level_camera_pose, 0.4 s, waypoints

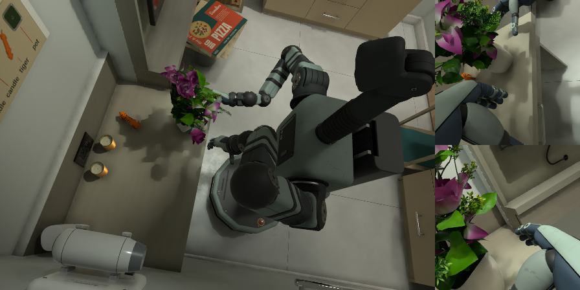R 71 917 517, -78 21 -60, -61 0 79, 81, tips 13 -28 93, 18 106 93, 3 107 94, -11 107 91. L 142 845 276, 3 95 -30, 65 -25 -72, 81, tips 13 10 103, 18 -89 104, 3 -89 105, -11 -90 102. Base. Camera 1007, 14 93 34, 99 -14 0
R518729379422521440439500579081t500500500i500500500m500500500r500500500 L536711319503595470565475428081t500500500i500500500m500500500r500500500 B500500500

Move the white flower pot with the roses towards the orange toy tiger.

R505733369422521441440500580081t500500501m500499500 L535711319
